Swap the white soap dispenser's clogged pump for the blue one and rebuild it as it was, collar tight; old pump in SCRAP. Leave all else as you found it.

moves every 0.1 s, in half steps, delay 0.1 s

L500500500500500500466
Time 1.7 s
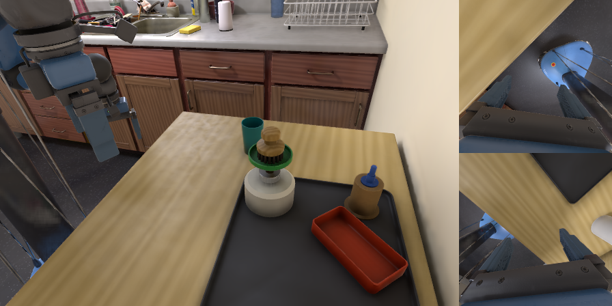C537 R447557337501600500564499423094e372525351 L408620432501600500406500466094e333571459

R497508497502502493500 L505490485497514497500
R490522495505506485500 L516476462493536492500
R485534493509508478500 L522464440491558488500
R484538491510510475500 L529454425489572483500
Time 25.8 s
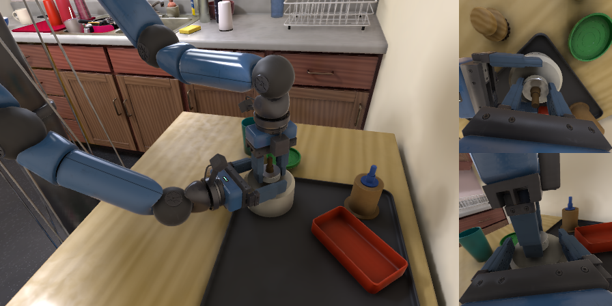C537 R518606371587510548548500412090e398564358 L516608371499600500583501556047e456547421

L503502495500390498500
L503502495500390498500
L505502495500392498500
L505502495500392500500
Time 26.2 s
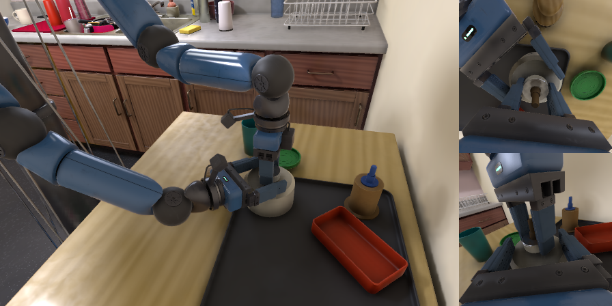C537 R518606371587510548548500412090e398564358 L516608371499600500514500599047e455547421

L505502495500390500500
L505502495502390500500
L505502495502392500500
L506502497500392500500
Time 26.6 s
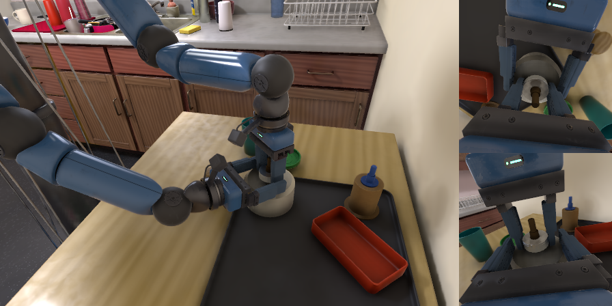C537 R518606371587510548548500412090e398564358 L516608371500600500436500577047e455547421

L506502497500390500500
L506502497500390500500
L506502497500392500500
L506502497500392500500
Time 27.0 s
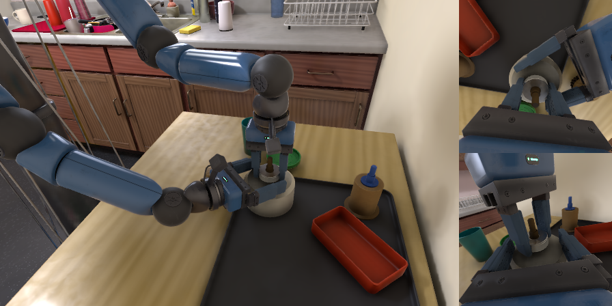C537 R518606371587510548548500412090e398564358 L516608371500600500400500505047e455548421

L506502497500390500500
L506502497500398500510
L506504497500438500507
L506504497500478500500
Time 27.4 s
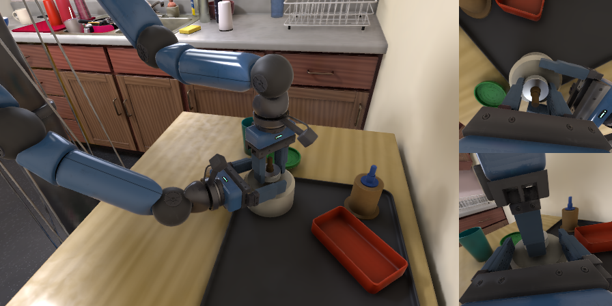C537 R518606371587510548548500412090e398564358 L516608371500600500420500440047e455547421

hold
hold
L504504499
L504504499500508502500
L504502499500546502500
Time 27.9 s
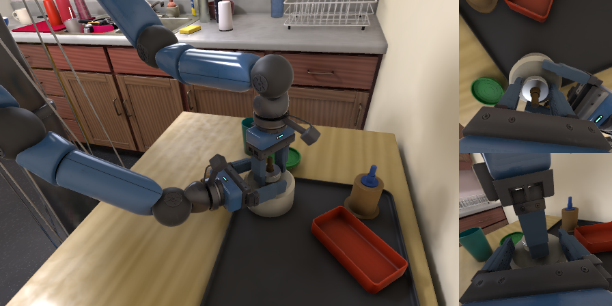C537 R518606371587510548548500412090e398564358 L516608370500600500421500439054e455547421

L504502499500588500500
L504504499500606500500
L504504497500608500500
L506504497500608500500
